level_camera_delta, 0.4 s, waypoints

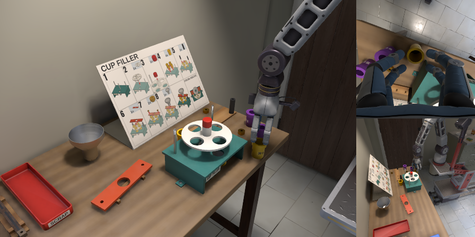R 258 569 781, 0 100 0, -36 0 -93, 44, tips 19 -30 147, 18 30 147, -18 30 147, -18 -30 147. Base. Camera 657, 0 55 84, 100 1 0

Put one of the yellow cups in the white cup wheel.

R499528501500500500501t500500500i500500500m500500500r500500500 B500500500
